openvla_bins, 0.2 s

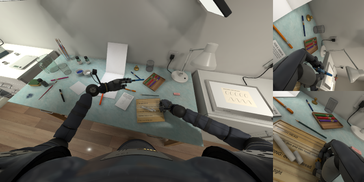R 195 140 749, -23 55 80, 0 -83 56, 3, tips 18 33 106, 19 59 108, 6 44 71, -10 40 63, -21 39 57. L -48 -65 588, 98 -10 -15, -12 27 -95, 5, tips 15 -33 124, 24 -53 126, 6 -54 125, -10 -40 61, -20 -36 57. Base. Head 0 55. Camera 700, 0 -57 -82

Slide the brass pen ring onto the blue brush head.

128 128 128 128 128 128 1 128 128 128 128 127 128 128 128 127 128 128 127 128 128 127 128 128 128 128 128 128 0 128 128 128 128 128 128 128 128 128 128 128 128 128 128 128 128 128 128 128 128
